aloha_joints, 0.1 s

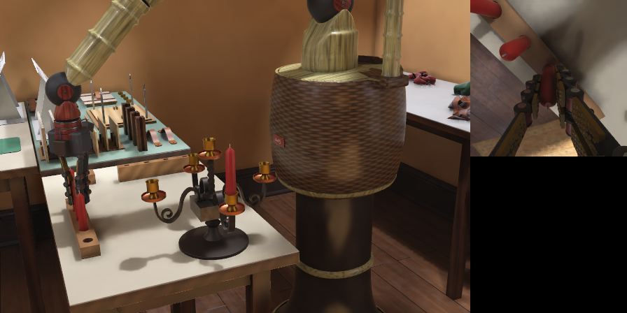R joints 3 58 25 52 0 44 -51, 774 -34 851, 0 0 -100, -74 67 0, 18. Torso joints 365. Base. Camera 958 1289 1378, -41 -86 -32, -90 44 -3
[0.048, 1.012, 0.439, 0.915, 0.007, 0.764, -0.888, 0.14, 0.365, 0.000, 0.000, 0.000]

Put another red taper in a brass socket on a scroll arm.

[0.041, 0.926, 0.451, 0.976, 0.007, 0.779, -0.881, 0.00, 0.365, 0.000, 0.000, 0.000]
